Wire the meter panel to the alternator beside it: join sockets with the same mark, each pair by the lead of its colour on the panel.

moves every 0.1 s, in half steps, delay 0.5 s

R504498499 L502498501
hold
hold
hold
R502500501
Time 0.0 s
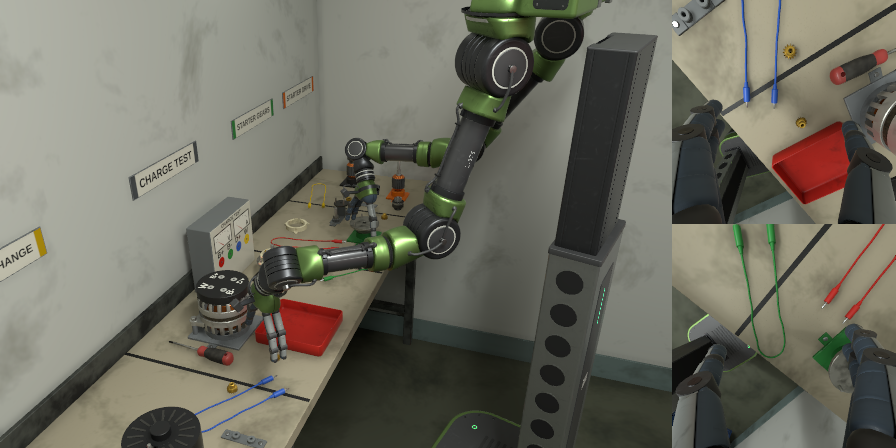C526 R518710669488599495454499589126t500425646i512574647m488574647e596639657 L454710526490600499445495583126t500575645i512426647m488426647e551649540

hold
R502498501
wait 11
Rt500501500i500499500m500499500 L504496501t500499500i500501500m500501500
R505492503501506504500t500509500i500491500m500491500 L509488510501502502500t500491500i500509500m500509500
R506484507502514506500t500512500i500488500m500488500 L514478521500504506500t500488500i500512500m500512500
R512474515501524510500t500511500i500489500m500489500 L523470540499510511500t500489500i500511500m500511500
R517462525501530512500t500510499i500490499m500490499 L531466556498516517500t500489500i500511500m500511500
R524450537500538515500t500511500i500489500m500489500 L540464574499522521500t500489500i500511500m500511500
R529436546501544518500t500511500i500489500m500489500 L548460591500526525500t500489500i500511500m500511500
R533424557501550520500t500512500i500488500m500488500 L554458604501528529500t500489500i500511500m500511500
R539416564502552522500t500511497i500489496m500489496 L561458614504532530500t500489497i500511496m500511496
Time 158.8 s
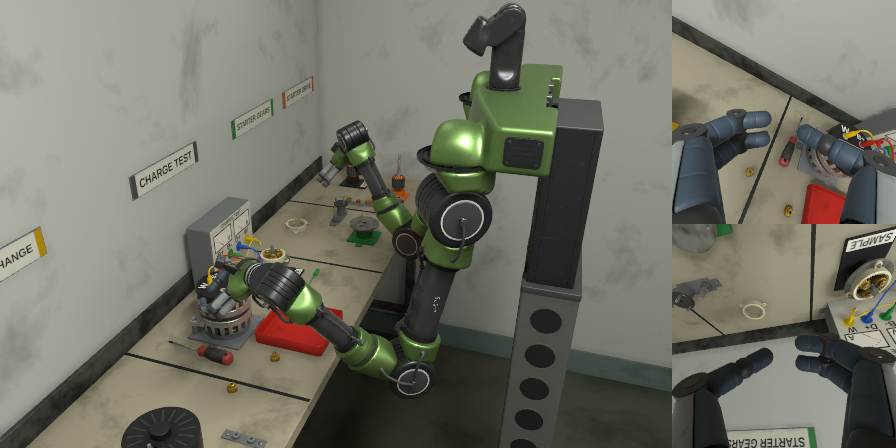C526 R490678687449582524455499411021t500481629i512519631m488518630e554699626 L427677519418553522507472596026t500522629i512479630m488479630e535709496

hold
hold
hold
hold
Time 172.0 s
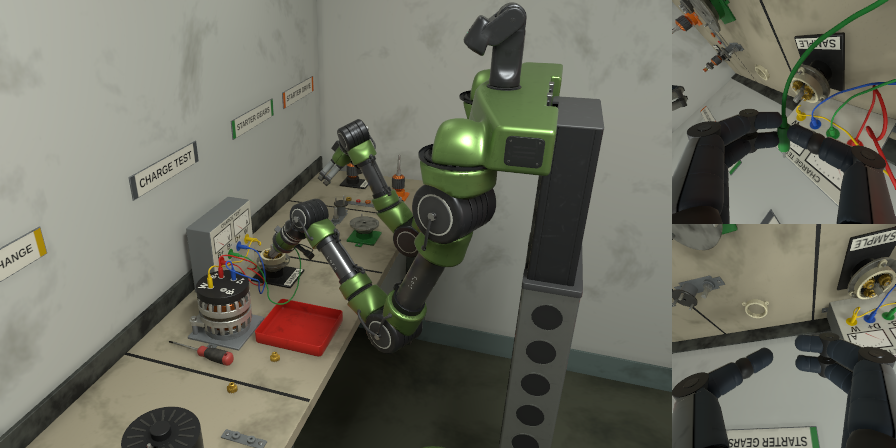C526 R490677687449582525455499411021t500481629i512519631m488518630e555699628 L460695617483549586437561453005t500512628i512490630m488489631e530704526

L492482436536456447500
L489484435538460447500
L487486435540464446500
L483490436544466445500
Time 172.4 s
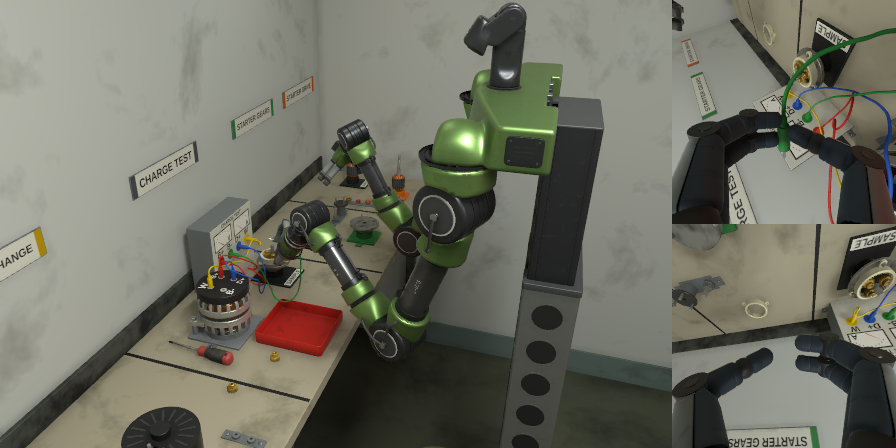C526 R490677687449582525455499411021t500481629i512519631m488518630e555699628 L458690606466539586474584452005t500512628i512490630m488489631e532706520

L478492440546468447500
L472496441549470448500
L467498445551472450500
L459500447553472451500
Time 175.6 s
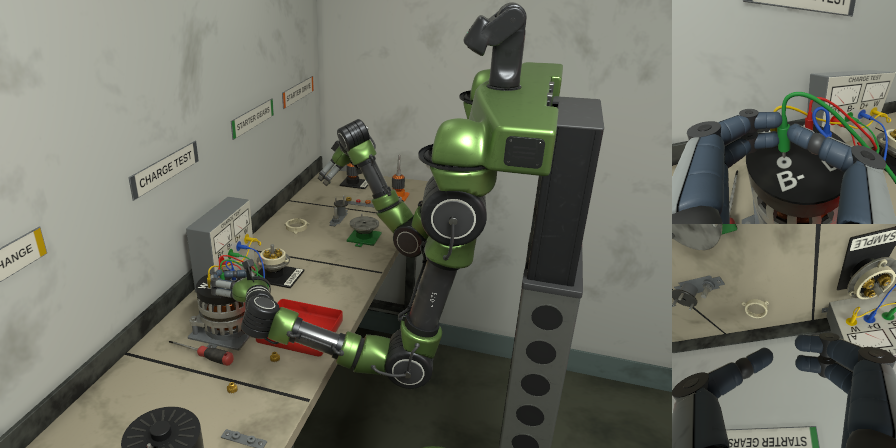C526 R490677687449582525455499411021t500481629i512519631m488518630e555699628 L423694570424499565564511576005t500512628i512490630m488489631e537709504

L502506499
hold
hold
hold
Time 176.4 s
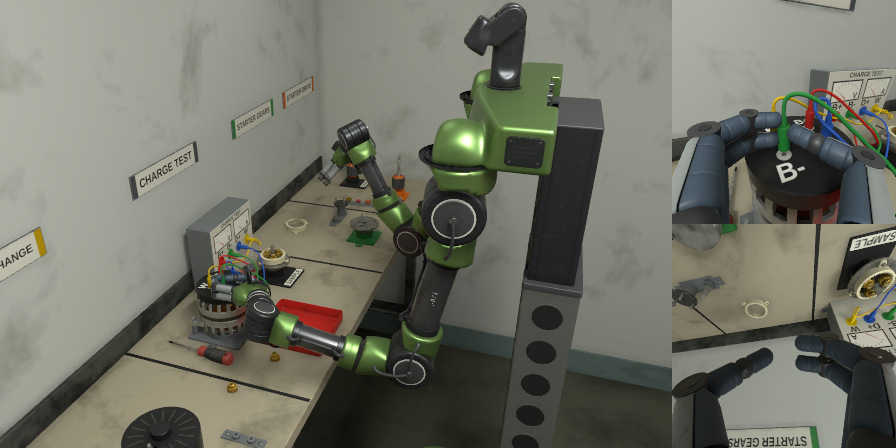C526 R490677687449582525455499411021t500481629i512519631m488518630e555699628 L423697570424499565564510576005t500512628i512490630m488489631e538709503

L503522497497500497500
L501524498497500495500
L501522498
hold
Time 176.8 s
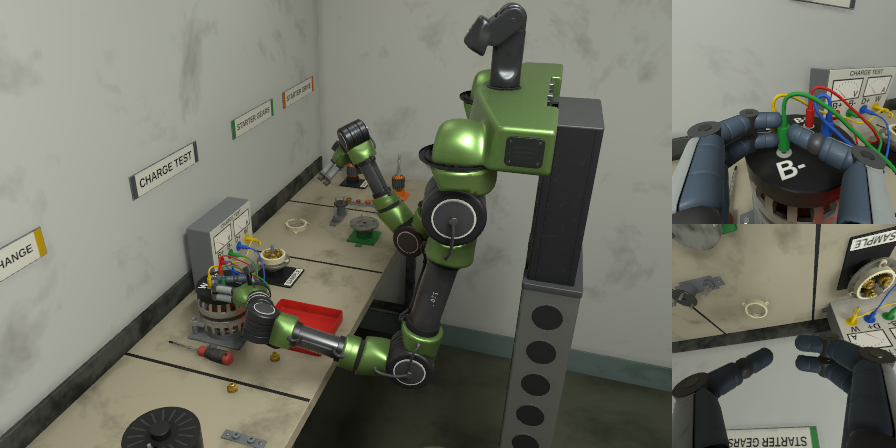C526 R490677687449582525455499411021t500481629i512519631m488518630e555699628 L423698570424499565564511576005t500511628i512490630m488489631e538709503

hold
hold
L501510498
L501502498t500492495i500508495m500509495
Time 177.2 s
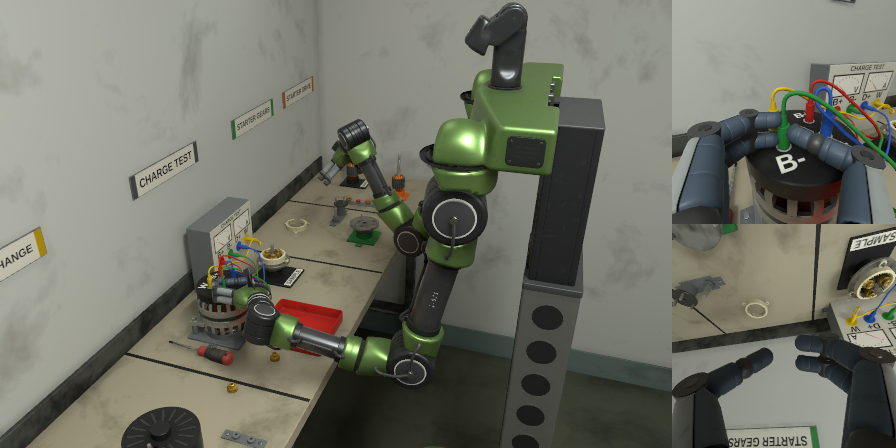C526 R490677687449582525455499411021t500481629i512519631m488518630e555699628 L423700570424501565564511576005t500511628i512490630m488489631e538709503

L501498498t500494497i500506496m500507496
L501496498t500497499i500504497m500505497
Lt500498500i500503499m500504498
hold
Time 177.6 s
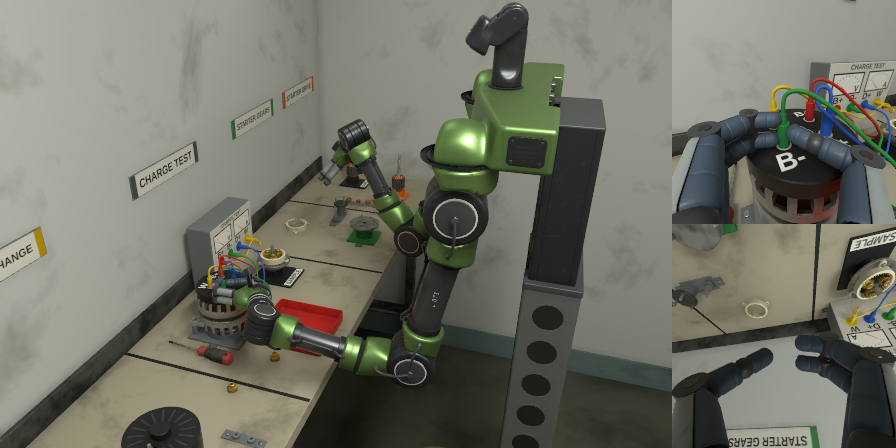C526 R491677687449582525455499411021t500481629i512519631m488518630e555699628 L423700570424502565564511576004t500510627i512489631m488489631e538709503

hold
hold
Li500503498
hold
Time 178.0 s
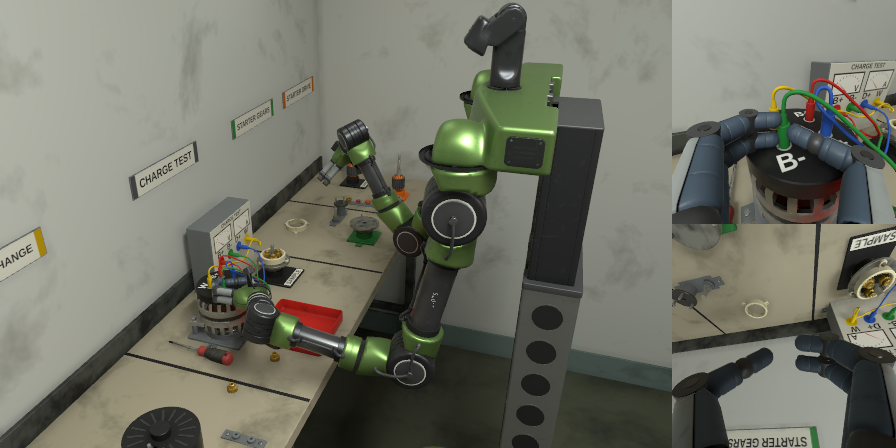C526 R490677687449583525455499411021t500481629i512519631m488518630e555699628 L423700570424503565564511576006t500512628i512489631m488489631e538709503

hold
Lt500499499i500501499m500502499
Lt500499500i500500501m500501500
Lt500502500i500498500m500498500
Lt500503500i500497500m500497500
Lt500504500i500496500m500496500
Lt500508500i500491500m500492500
Lm500493499
Li500495499
hold
Lt500500501
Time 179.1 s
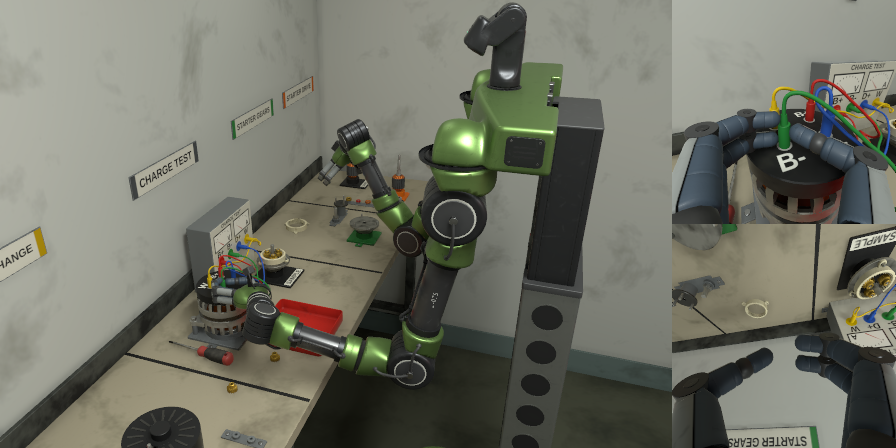C526 R490677687449582525455499411021t500481629i512519631m488518630e555699628 L423699569424503565564511576011t500515629i512487631m488487631e538709503

L507492496
L513482488
L526468479
L536456470
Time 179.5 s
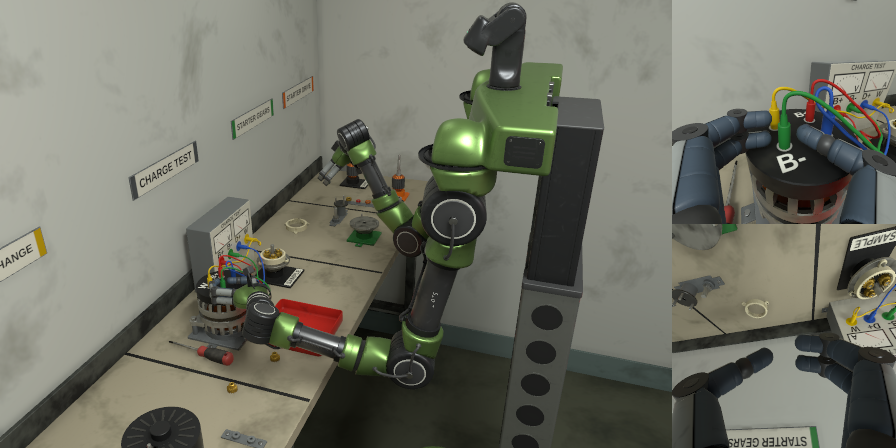C526 R490677687449582525455499411021t500481629i512519631m488518630e555699628 L423700570424503565564511576025t500522629i512480631m488480631e538709503

L537448461497498497500
L533444450491492488500
L521442439486488479500
L509440423482482472500
L500440413479478466500
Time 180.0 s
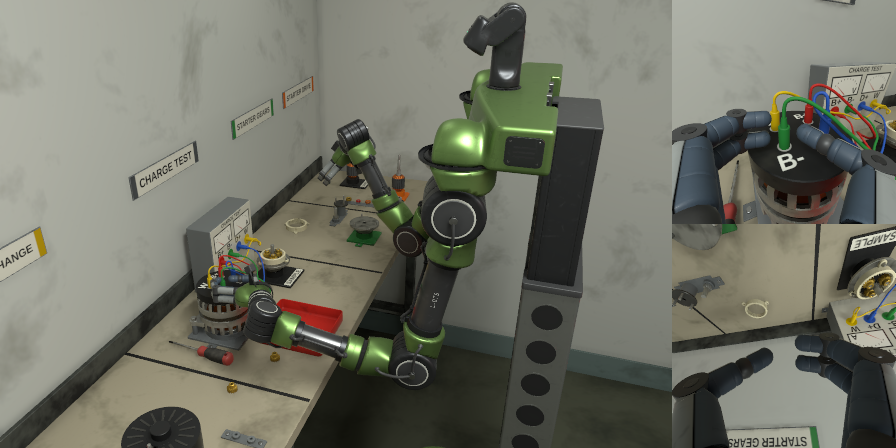C526 R490677687449582525455499411021t500481629i512519631m488518630e555699628 L425697568424503565565511576025t500521630i512479630m488479630e540709503

L494440406476476463500
L492442405477474460500
L492446405482472461500
L493450411487472464500
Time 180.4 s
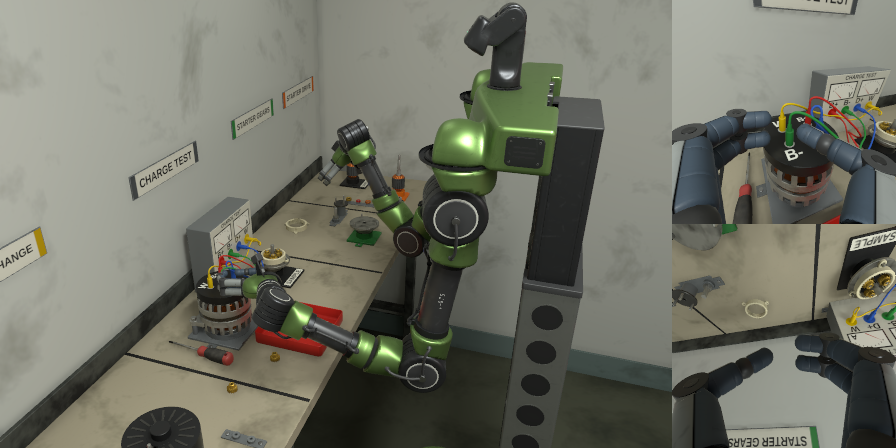C526 R490677687449582525455499411021t500481629i512519631m488518630e555699628 L431687560422511561562510578025t500521630i512479630m488479630e544710501

L493454417492472471500
L494458427499472480500
L496464437505470488500
L497468447507474494500
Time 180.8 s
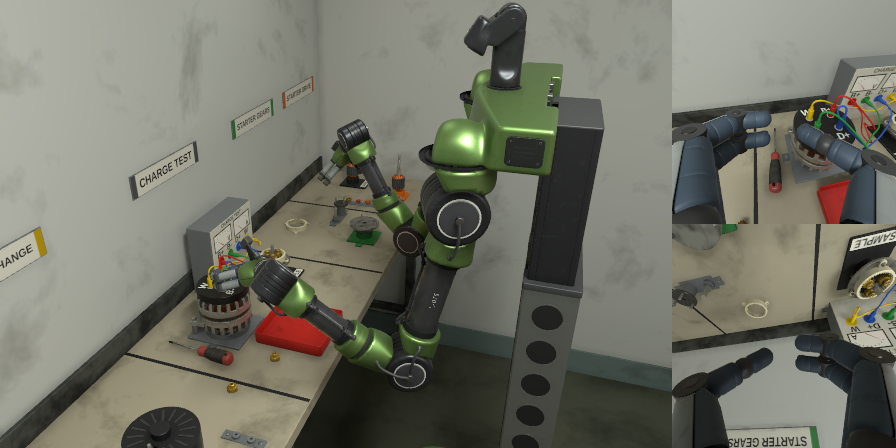C526 R490677687449582525455499411021t500481629i512519631m488518630e555699628 L430677543420536547553509584025t500521630i512479630m488479630e534708500

L498470459506480500500
L499476471504488501500
L500486485
hold
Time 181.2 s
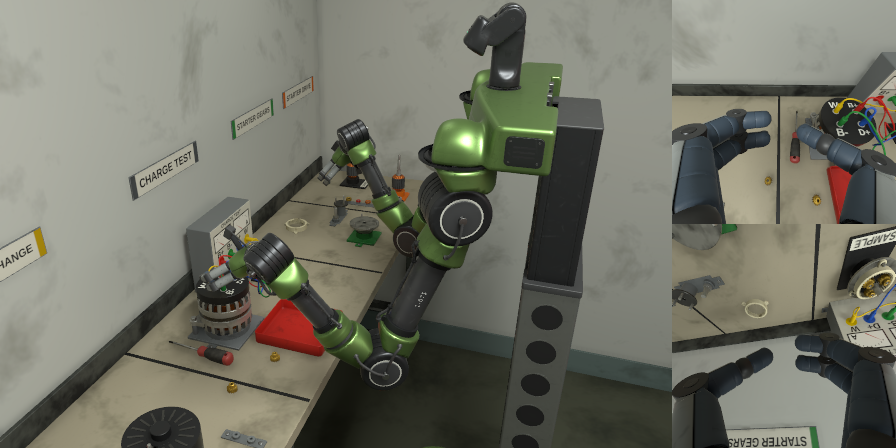C526 R490677687449582525455499411021t500481629i512519631m488518630e555699628 L428669527421554531539505592025t500521630i512479630m488479630e521704498

hold
hold
hold
hold
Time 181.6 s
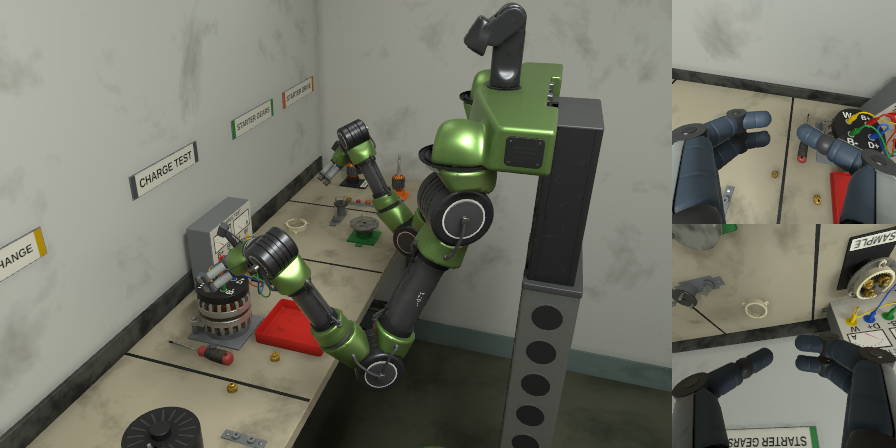C526 R490677687449582525455499411021t500481629i512519631m488518630e555699628 L427664519419555522526500596025t500521630i512479630m488479630e518703496

hold
L504500501
hold
hold
L502498499
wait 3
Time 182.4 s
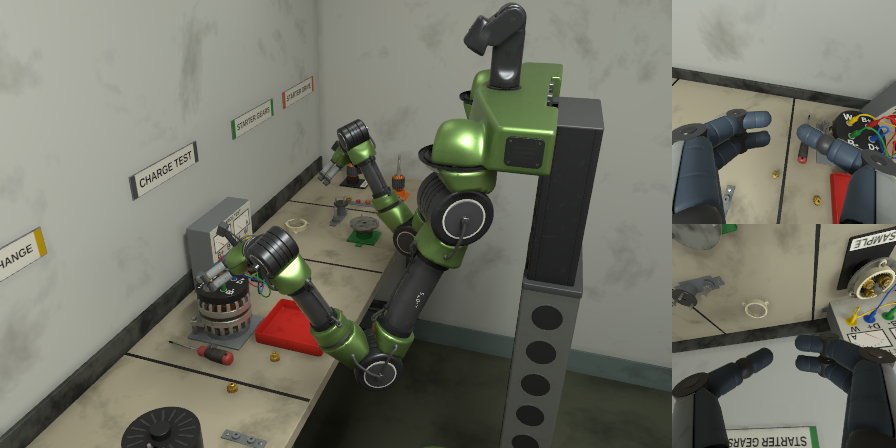C526 R490677687449582525455499411021t500481629i512519631m488518630e555699628 L427664519419555522526500597025t500521630i512479630m488479630e518703495

hold
hold
hold
hold
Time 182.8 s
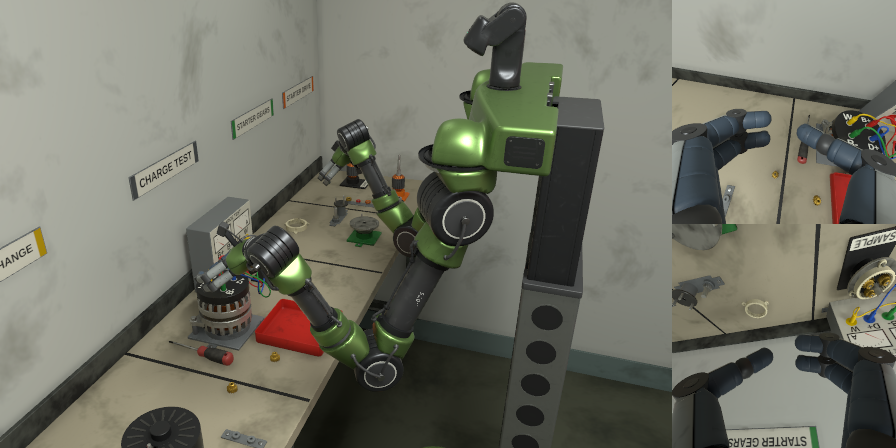C526 R490677687449582525455499411021t500481629i512519631m488518630e555699628 L427664519419554522526500597025t500521630i512479630m488479630e518703496

hold
hold
hold
hold
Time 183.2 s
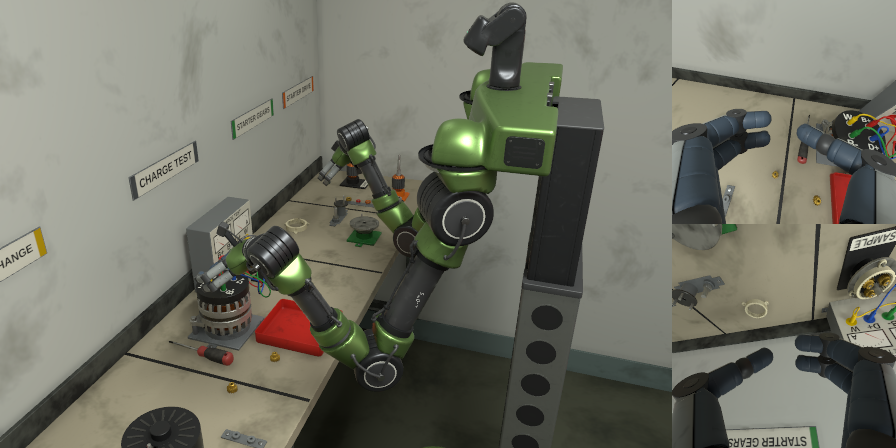C526 R490677687449582525455499411021t500481629i512519631m488518630e555699628 L427664519419555522526500597025t500521630i512479630m488479630e518703496

done
